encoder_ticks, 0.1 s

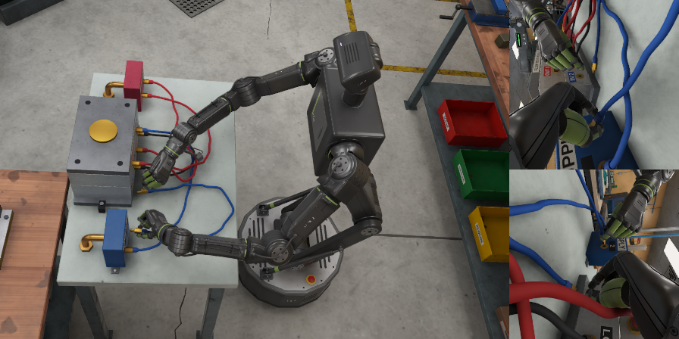R joints 57 3 -61 58 58 -29 -62, 658 106 54, 70 11 -70, 1 99 17, 0, tips 15 41 124, 16 56 126, 6 43 74, -10 40 65, -21 39 59. L joints 44 33 -22 64 81 -62 -111, 660 285 63, 71 0 -71, 1 100 0, 5, tips 15 -33 124, 16 -60 124, 7 -46 62, -10 -43 55, -22 -42 50. Torso joints 461. Base. Camera 550 1049 1620, -15 -54 -83, -99 5 14
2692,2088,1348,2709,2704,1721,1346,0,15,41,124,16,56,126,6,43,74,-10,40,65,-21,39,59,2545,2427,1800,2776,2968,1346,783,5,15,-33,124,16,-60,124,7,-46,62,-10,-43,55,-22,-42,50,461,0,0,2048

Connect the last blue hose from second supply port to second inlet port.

2692,2088,1349,2708,2706,1721,1344,0,15,46,124,16,51,126,6,44,74,-10,40,66,-21,39,60,2548,2425,1799,2771,2968,1346,781,0,16,-49,118,18,-45,119,6,-46,63,-10,-43,55,-22,-42,50,461,0,0,2048
